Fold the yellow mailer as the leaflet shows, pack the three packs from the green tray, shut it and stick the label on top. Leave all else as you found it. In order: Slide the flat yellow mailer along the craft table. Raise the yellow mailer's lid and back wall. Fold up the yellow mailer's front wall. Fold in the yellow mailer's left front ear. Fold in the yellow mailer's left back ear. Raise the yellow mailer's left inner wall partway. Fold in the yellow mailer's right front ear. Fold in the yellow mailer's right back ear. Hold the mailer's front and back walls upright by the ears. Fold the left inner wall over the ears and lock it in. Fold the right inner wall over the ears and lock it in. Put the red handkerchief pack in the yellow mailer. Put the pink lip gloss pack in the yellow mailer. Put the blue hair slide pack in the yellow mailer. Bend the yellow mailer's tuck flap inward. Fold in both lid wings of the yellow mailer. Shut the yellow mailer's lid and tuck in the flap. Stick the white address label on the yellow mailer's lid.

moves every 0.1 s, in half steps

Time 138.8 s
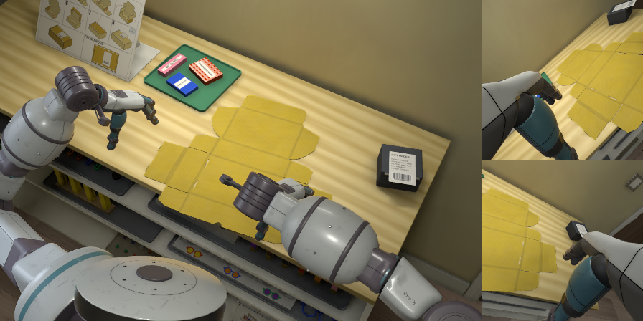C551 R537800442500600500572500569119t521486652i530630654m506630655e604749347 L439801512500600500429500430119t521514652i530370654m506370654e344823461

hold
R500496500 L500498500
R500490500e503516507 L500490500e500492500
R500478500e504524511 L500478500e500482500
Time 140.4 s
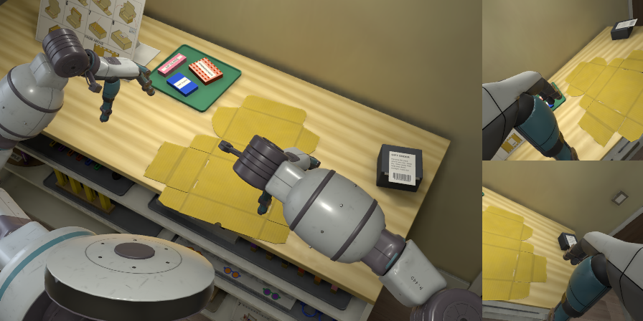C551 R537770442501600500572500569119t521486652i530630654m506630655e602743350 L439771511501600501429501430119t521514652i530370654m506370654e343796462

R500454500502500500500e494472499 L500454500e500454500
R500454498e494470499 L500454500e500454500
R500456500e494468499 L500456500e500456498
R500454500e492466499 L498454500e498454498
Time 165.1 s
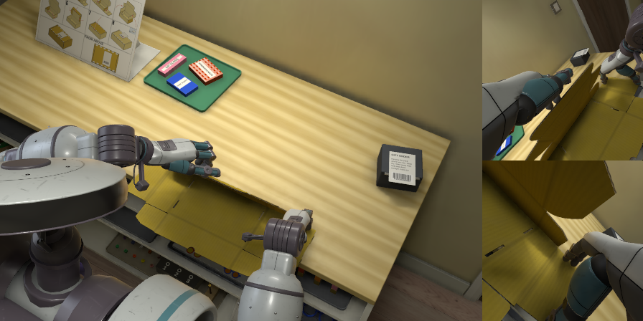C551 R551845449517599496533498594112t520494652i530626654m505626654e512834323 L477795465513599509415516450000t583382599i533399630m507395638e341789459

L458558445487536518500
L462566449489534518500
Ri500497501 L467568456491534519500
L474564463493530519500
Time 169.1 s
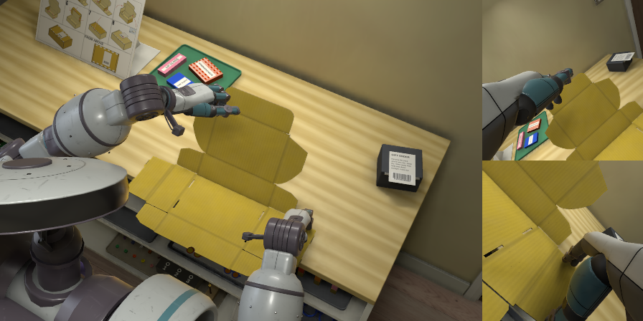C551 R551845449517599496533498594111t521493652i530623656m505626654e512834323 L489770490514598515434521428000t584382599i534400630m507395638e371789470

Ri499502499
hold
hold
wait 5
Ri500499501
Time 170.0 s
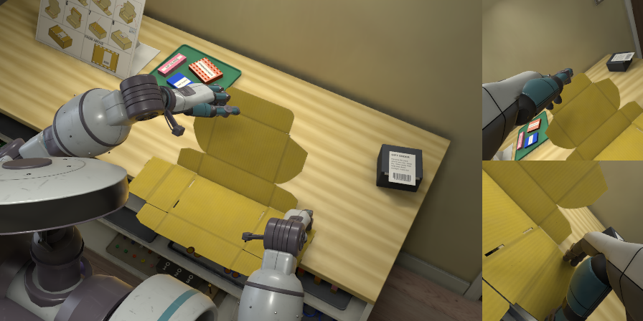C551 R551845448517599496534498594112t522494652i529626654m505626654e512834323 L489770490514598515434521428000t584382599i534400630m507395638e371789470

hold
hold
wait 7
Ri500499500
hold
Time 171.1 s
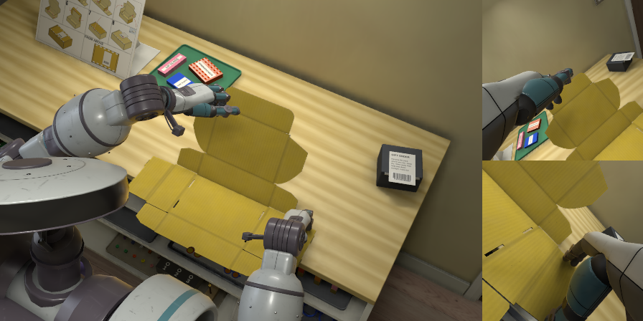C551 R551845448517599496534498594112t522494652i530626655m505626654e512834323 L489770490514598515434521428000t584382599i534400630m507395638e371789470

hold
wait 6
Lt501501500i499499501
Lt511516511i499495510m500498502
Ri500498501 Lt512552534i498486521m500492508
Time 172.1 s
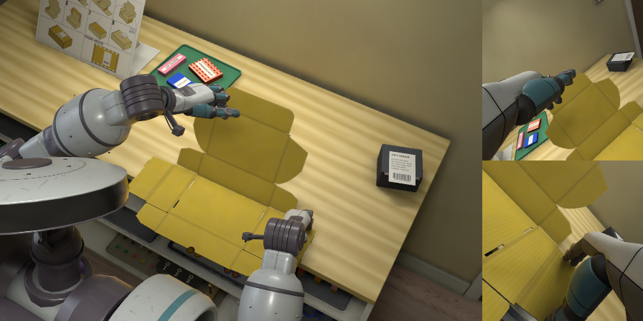C551 R551845448517599496534498594112t522494652i530626654m505626654e512834323 L489770490514598515434521428000t591392605i533395638m507393639e371789470

Lt485588550i498472519m500485513
Lt436606542i498478511m499479513
Lt435578519i498490502m499486507
Lt457541502m499493503
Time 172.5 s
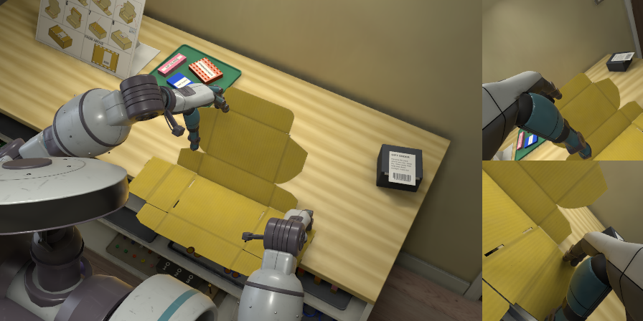C551 R551845448517599496534498594111t522494652i530626655m505626654e512834323 L489770490514598515434521428112t535503655i530370653m506372654e371789470

Lt486518496m500498501
Ri500499500 Lt490507497
hold
L500502502t495495501i500503501m500501500e493496503
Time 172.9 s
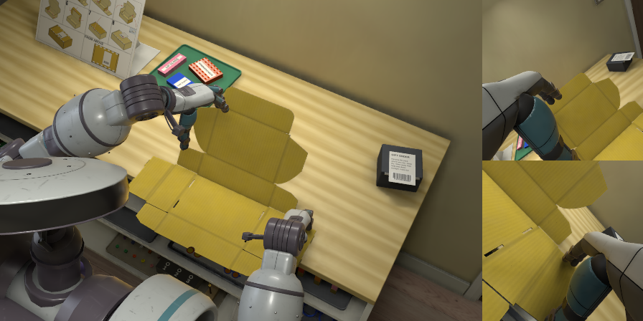C551 R551845448517599496534498594111t522494652i530624655m505626654e512834323 L489770490514598515434521428119t522513652i530371653m506370655e371789470

R500492500500500500500i500501499 L485512508498508500500t498491502i500509502m500504500e464494496
R498462502500498500500 L461526516498518500500t499489501i500511501m500507500
R489452508500486502500i500503498 L437538524498528500500t500489500i500512500m500510500
R475464516499474504500t497497500 L421544526500536500500t500490500i500510500m500511500
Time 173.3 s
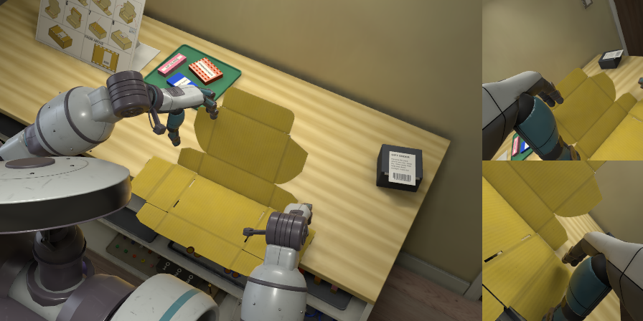C551 R550838450516599497528499596109t525494653i530621656m505626654e515833326 L481776493515598513424520438096t521499653i530385655m506379654e358788468

R469490519499464506500t496496500 L416550529498540500500t500490500i500510500m500511500
R470500522499462506500 L418552529498540502500t500489500i500510500m500510500
R472500522499462506500 L421554526498538500500t500489500i500510500m500510500
R472502522499462506500 L423556522498538498500t500489500i500510500m500510500
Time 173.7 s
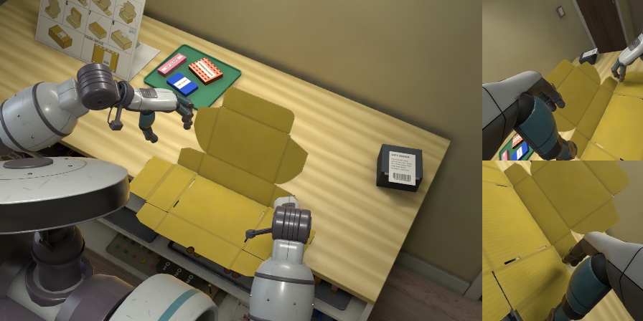C551 R544837453513599499505500600113t522490653i530621656m505626654e522831327 L466785498517598508411519458073t521488653i530396655m506391654e332781459

R470500522499462506500 L430562507499538494500t500490500i500511500m500511500
R470500522499462508500 L437568488500538490500t500491500i500511500m500511500
R468500521499462508500e524488524 L453576462500534486500t500492500i500511500m500511500
R472500522501462508500 L471578443499528480500t500492500i500505500m500511500
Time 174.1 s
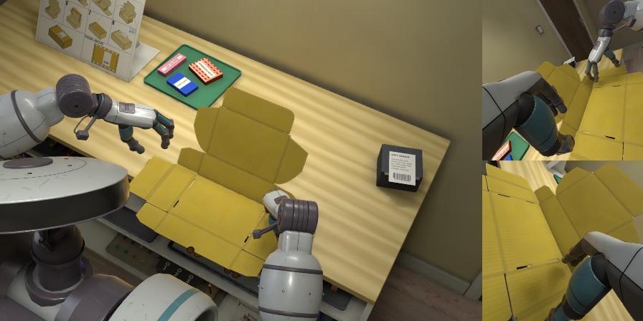C551 R537837459508600502474500597113t522490653i530621656m505626654e529828331 L453800495526596503405526485044t521475653i530412655m506407655e314775449

R470500522501462508500 L488578425500524476500t500501500m500501500
R472500522499462506500 L497576416500520474500t501491498i500508498m500503499
R470502523499462506500 L504572414500518474500t500499500i500502500m500503500
R470500523499462506500 L504572414498518475500t500499500i500501500m500501500
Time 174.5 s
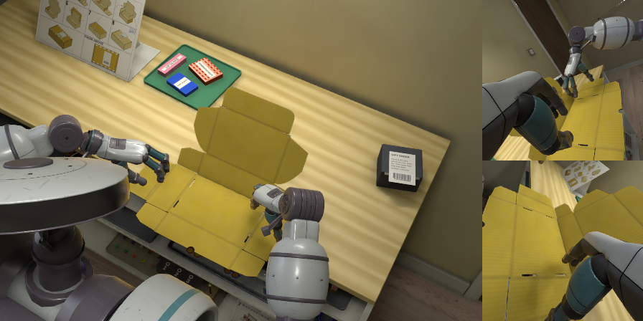C551 R531837463504600504449499586113t522490653i530621656m505626654e534825337 L453815477544590498410544498035t522470653i529416654m506412654e305780434

R470500523499462508500 L504570414498518475500t501489498i500506499m500504499
R470500523499462508500 L504572414498516473500t500500501i500498500m500502500
R468504523499462506500e504488549 L504572414500516474500t500503501
R466508525499462506500 L506572414500516474500t499506501
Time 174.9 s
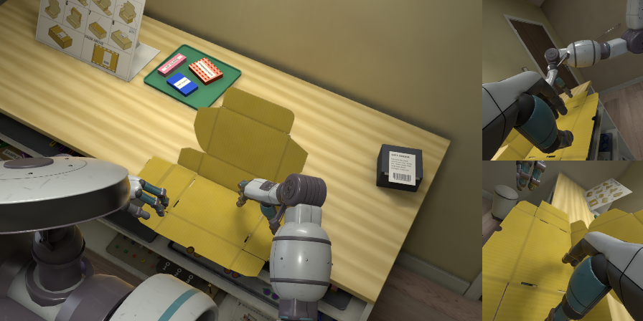C551 R524837468498600503428496569113t522490653i530621656m505626654e538822346 L454828459559581492420559507035t522469653i530415654m506414654e305793415

R460518532499464504500 L515570419502510474500
R457528538498464502500 L526570427502498474500
R462534532498470500500 L539560446502484476500
R474534520500480500500 L546548465501474482500
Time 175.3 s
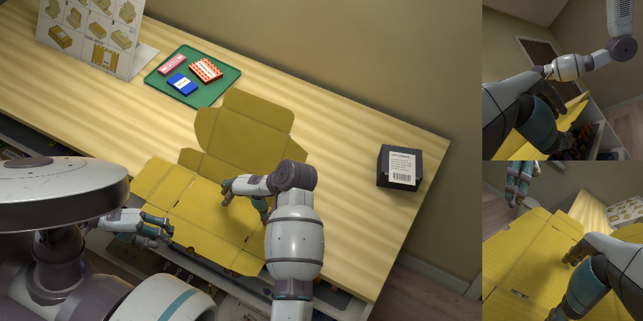C551 R517842475496600502415496552113t522490653i530621656m505626654e537819357 L459840447571570494430571506036t521471653i530414654m506414654e314809390

R489534508 L550538478501468484500e558552392
R495532503 L552538480500464486500e567548385
R500532500 L548536481500466486500e573542384
L543530485500472488500e576536395
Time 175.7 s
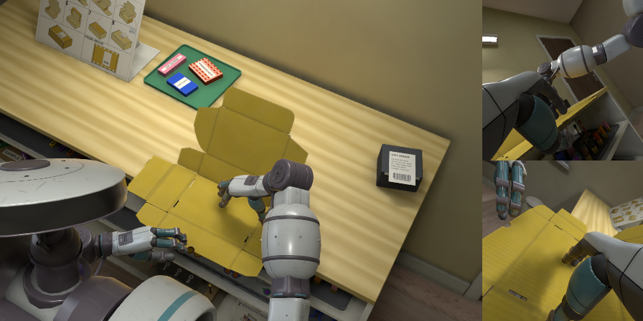C551 R515845476498600502413497549116t522487652i529621656m505626654e536818359 L470847443578562511439579491036t521471653i530414654m506414654e327819366

R504530499t499505502i500507498m501501501 L530520493499482492500
Ri501508497
Rt499506502i501508497
Ri501507497
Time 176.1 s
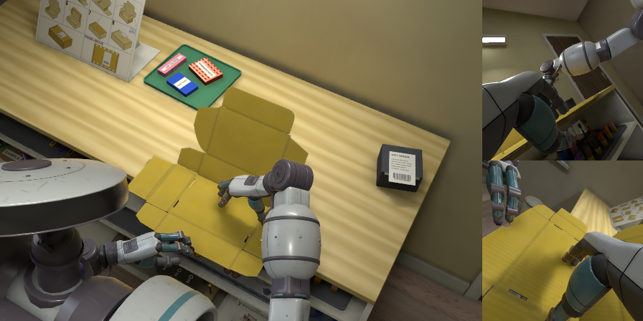C551 R515845476498600502413497549117t522488652i530624655m506626654e536819359 L473849441579559517443581486036t521471653i530414654m506414654e334822357

R502530498499498504500t499506501i500507497 L503500505
Rt499504501i500505498m500499501
Rt500509502i500498500m500497501
Rt500511503i500497501 L505496507
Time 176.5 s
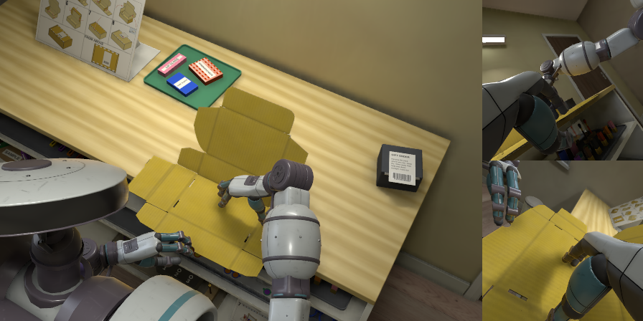C551 R515845476498600502413497549116t522487652i530622656m505626654e536819359 L473849441579559517443581486036t521471653i530414654m506414654e334822357

Rt499509502m500498501
Rt499507502i500502499
Rt499506502m501499501
Rt499505501i500502499
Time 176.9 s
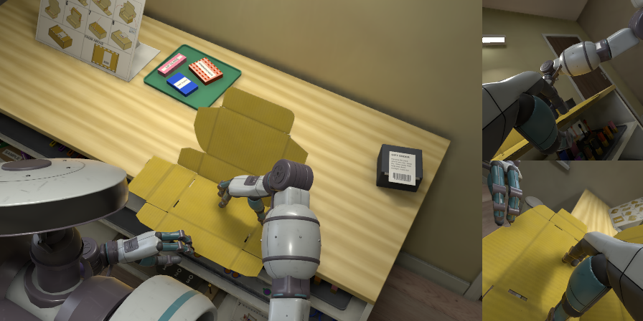C551 R515845476498600502413497549116t522487652i530621656m505626654e536819359 L474848442579559517443581486036t521471653i530414654m506414654e334823358

Rt499506502 L503500505
Rt500511503i500499500m500497501 L520502513
Rt500513503 L543504525
Rt500510503i500501500m501498501 L557500534
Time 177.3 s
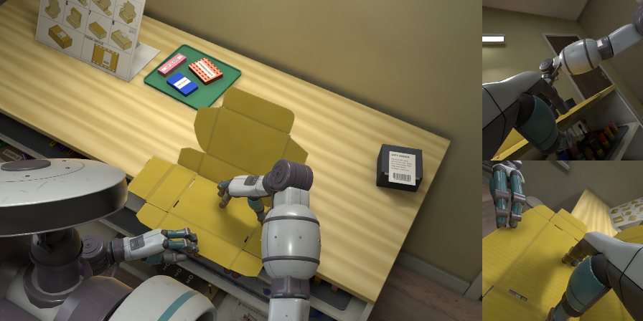C551 R515845476498600502413497549115t522487652i529620656m505626654e536819359 L477849444579559517443581486036t521471653i530414654m506414654e337824361

Rt500512503i501500500m501497501 L557494534500502500500
Rt499511503 L537474522500506502500e498504564
Rt499509502i500500499m500498501 L515450510500508502500e467488568
Rt499508502i499500500 L505434509500512502500e454478582
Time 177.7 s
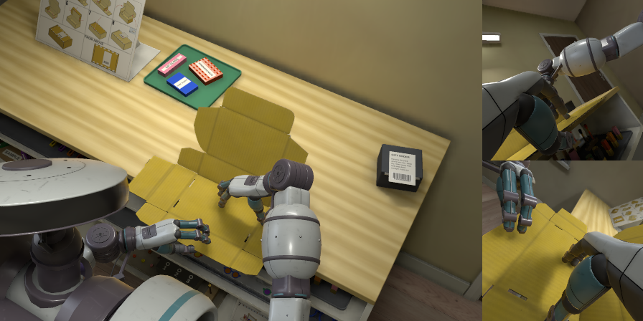C551 R515845476498600502413497549115t522488652i530622655m506626654e536818359 L485842448579559514442581489038t521472653i530414654m506414654e337826373

Rt499506502i500501500m500498501 L508434513500518502500t500499500
Rt499505502i500501500 L516436529500522502500t500497500
Rt499504502i500501500m501499501 L522442540499524504500
Rt499504501i500502499 L528454551499526504500t499493499
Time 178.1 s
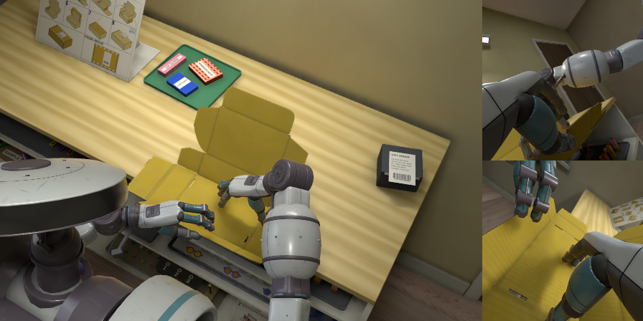C551 R515845476498600502413497549117t522487652i530623656m505626654e536818359 L488830452579561502439579498042t523477654i530414654m506414654e334822393

Rt499506502i500501500 L533466560499528506500t499491498
Rt499505502 L536484563501528508500t498489498
Ri500501500 L538498565502528511500t498488498
Rt499506502i500499500 L535514558502526511500t496487498
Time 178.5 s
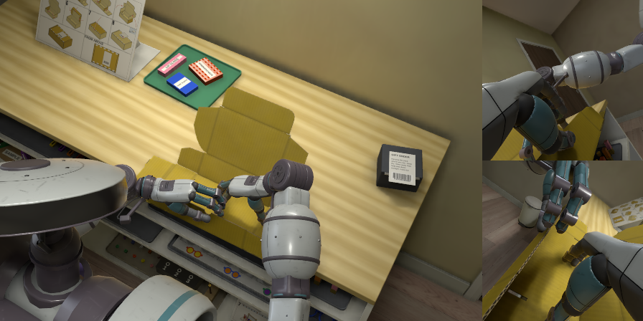C551 R515845476498600502413497549117t522488652i530624655m505626654e536818359 L495828463575565487436576511035t525469653i530414654m506414654e342820416

Rt499507502m500498501 L529526549502522511500
Rt499509502i500498500 L499516528501508504500t494496499e509490532
Rt499507502i500499500 L462494510498492498500t494500499
Rt499506502i500501500 L428486496499482492500t495503500
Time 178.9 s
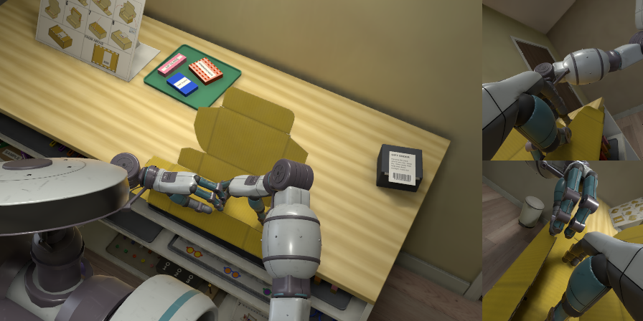C551 R515845476498600502413497549116t522488652i530623655m505626654e536818359 L492828467573567485435575512027t521462651i530414654m506414654e344818423

Rt499507502i500501500 L410488494500480490500t496505501
Ri500499500 L405498499499482492500t497506501
Rt500510503i500497501m501497501 L406506503499486492500t498506501
L408514507499492494500t499506501e445486436
